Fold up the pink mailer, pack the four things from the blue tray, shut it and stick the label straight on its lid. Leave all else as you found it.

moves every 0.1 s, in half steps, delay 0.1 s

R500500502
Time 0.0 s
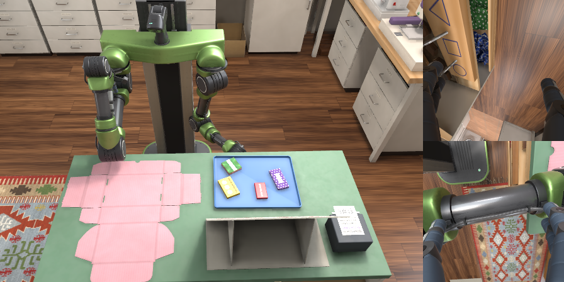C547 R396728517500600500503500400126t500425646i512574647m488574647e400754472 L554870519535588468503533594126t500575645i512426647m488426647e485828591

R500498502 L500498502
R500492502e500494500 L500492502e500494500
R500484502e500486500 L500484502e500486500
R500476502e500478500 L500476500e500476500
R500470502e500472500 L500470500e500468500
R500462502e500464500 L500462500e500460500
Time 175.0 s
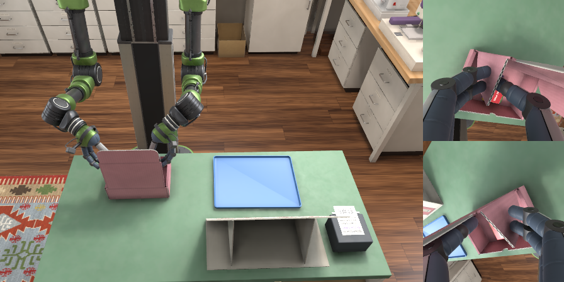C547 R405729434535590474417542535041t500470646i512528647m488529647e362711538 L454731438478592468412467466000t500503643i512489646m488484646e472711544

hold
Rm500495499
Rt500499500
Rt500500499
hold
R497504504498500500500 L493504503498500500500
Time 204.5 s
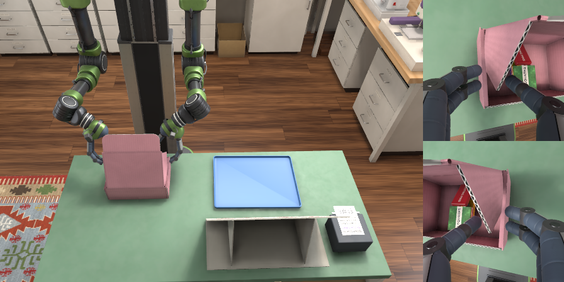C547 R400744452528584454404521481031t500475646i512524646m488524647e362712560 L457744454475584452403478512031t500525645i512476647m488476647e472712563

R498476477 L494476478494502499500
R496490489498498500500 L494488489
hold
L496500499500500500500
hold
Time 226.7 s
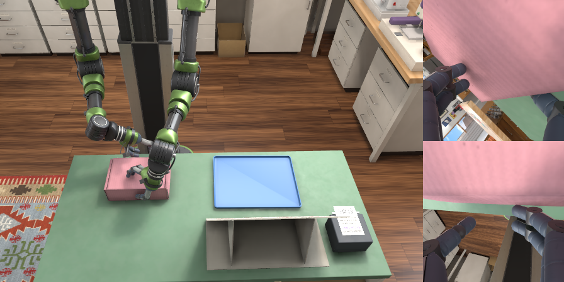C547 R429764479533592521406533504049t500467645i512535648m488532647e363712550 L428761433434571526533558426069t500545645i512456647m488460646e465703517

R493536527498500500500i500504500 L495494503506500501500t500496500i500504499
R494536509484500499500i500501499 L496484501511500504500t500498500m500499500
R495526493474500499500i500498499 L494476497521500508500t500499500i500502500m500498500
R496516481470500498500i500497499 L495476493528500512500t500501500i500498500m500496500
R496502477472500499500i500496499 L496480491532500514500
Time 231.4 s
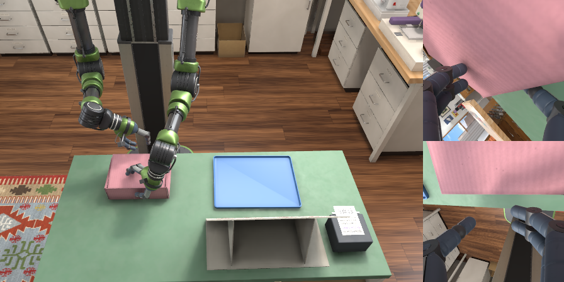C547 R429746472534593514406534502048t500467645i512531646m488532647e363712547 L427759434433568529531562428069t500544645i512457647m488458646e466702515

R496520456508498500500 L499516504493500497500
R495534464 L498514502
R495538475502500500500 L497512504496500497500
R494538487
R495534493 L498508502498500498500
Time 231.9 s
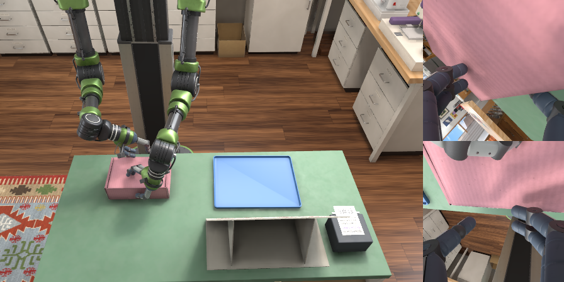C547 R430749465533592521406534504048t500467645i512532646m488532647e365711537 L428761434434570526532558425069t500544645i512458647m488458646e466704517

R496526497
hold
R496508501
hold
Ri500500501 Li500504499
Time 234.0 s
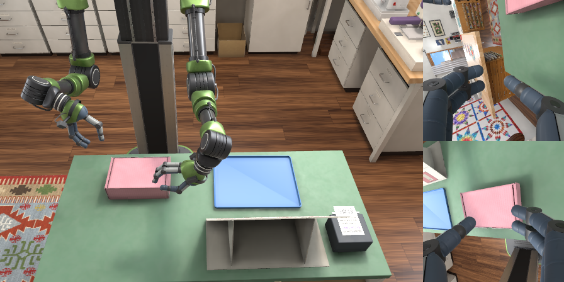C547 R395708444538588472408540501048t500467645i512532647m488532647e359711534 L463713403409541496541589481026t500523645i512478646m488481646e483687493

R446468494 L618408470529462520500
L589432480520472514500
L549464491
hold
L496498501502500500500
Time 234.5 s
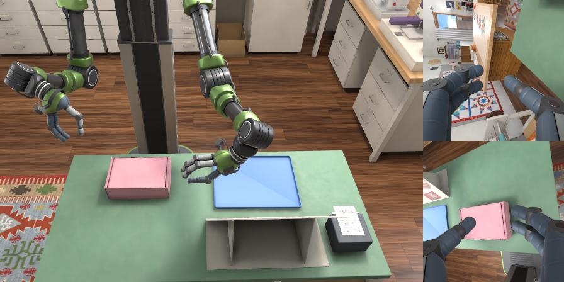C547 R384699441535584457408538501048t500467645i512532647m488532647e357711534 L484697396407531480531595505027t500523645i512478647m488478647e495678487

hold
hold
hold
hold
hold
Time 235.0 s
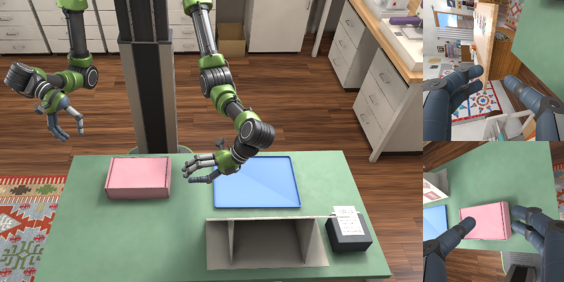C547 R384699441534584458408538501048t500467645i512532647m488532647e357710534 L485696396407531479530595507027t500523645i512478647m488478647e495678486

R496506499 L495500505
hold
hold
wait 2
B500502500
B499505499
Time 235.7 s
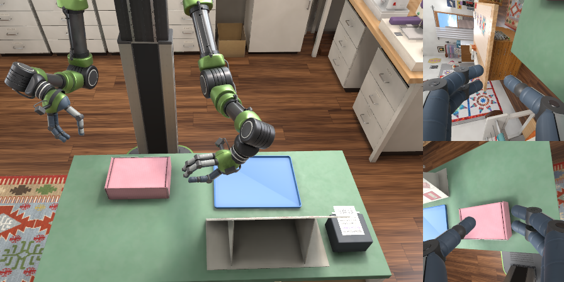C547 R384699441534584458408538501048t500467645i512532647m488532647e357711534 L485696396407531479530595507027t500523645i512478647m488478647e495678487

B498510498
B497515498
B497520498
B497523497
B497528497
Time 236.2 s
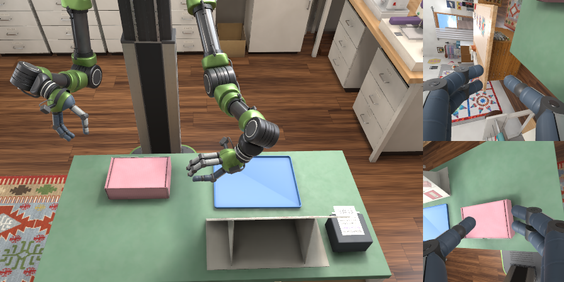C547 R388700443534584457408539501048t500467645i512532647m488532647e364711536 L489696398407531480531595506027t500523645i512478647m488478647e501678488

B496533496
B494538495
L517502497 B493540493
B493545493
B493550494
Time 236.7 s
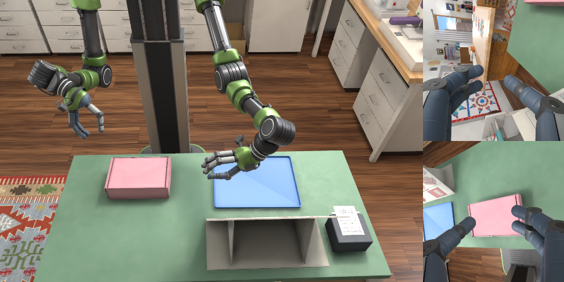C547 R399700446534584457408539503048t500467645i512532647m488532647e381710539 L499695399407532482531595506027t500523645i512478647m488478647e520675489

B491554494
B491557493
B490559492
B491560491
B490561491
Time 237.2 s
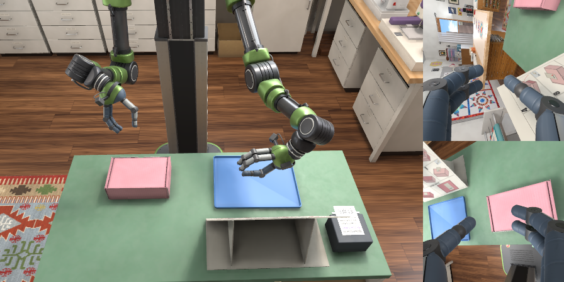C547 R429700453532584456408538505048t500467645i512532647m488532647e409711546 L528696403406531484530595505027t500523645i512478647m488478647e547675492

B491563491
B490565491
B490566491
B489567491
B490568491
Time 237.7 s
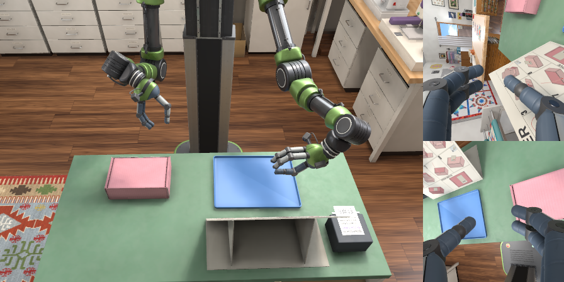C547 R457700458531584455408538508048t500467645i512532647m488532647e441711553 L554696405406531487531595504027t500523645i512478647m488478647e577675494

B490568491
B490567491
B490566491
B490565491
B490563491
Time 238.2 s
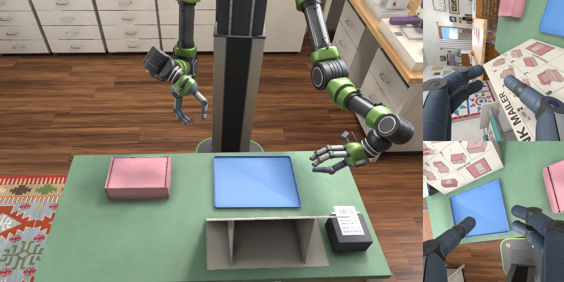C547 R488700463529584454408538512048t500467645i512532647m488532647e475710558 L584696407405531490531595503027t500523645i512478647m488478647e609675495

B490562491
L497498504 B491560491
B491557492
B491554493
B492552493
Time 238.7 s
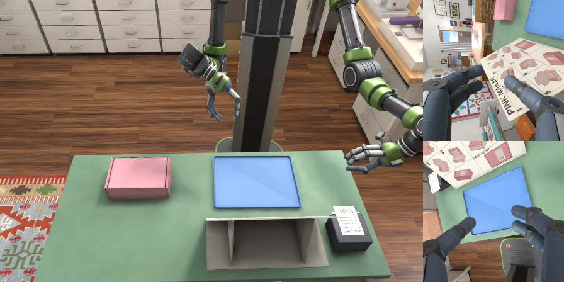C547 R517700467528584453409538514048t500467645i512532647m488532647e506710563 L610696408405531493531595502027t500523645i512478647m488478647e638675495

B493549493
B493545494
B493541494
B494537495
B495533495
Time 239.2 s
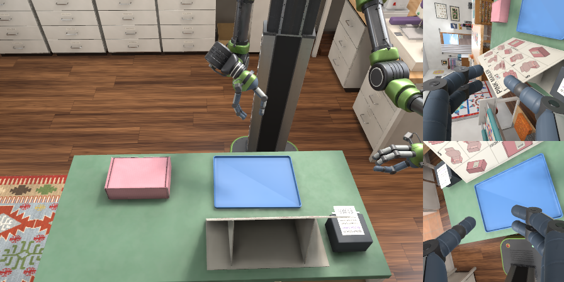C547 R539700470526584453409538517048t500467645i512532647m488532647e530710565 L631696408405531496531595502027t500523645i512478647m488478647e661675494

B495529496
B496524496
B497519498
B498515498
B498510499
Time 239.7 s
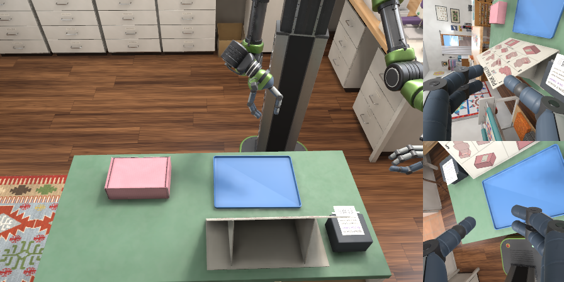C547 R552700471526584452409538518048t500467645i512532647m488532647e544710566 L643696408405531497531595501027t500523645i512478647m488478647e674675494

B499505499
hold
hold
hold
hold
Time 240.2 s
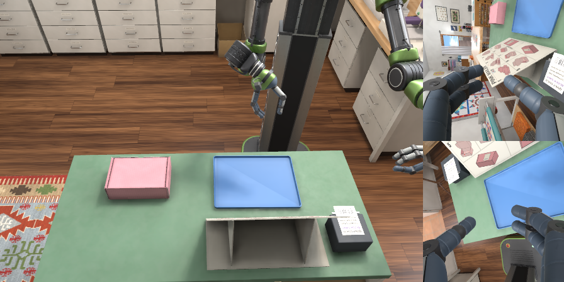C547 R554700471526584452409538518048t500467645i512532647m488532647e547710567 L645696408405531497531595501027t500523645i512478647m488478647e676675494

hold
hold
R500502502 L499502504
R500510502e499510496 L499510504e501508496
R498524502e499524496 L497522504e501520496
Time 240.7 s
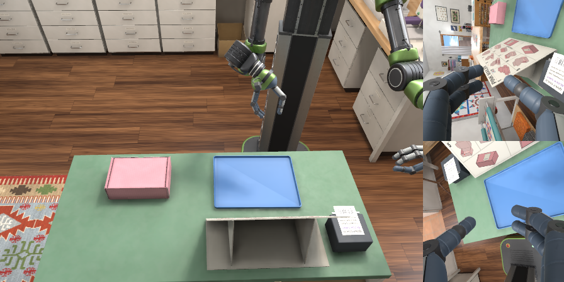C547 R554700471526584452409538518048t500467645i512532647m488532647e547711567 L645696408405531497531595501027t500523645i512478647m488478647e676675494

R499536504e499540496 L500536502e501536496
R500548502e498548498 L500548502e501544496
R500560502e502552502 L500560502e500550498
R500562502e502552502 L499560504e500550498
R499558504e500552502 L499556504e500550498
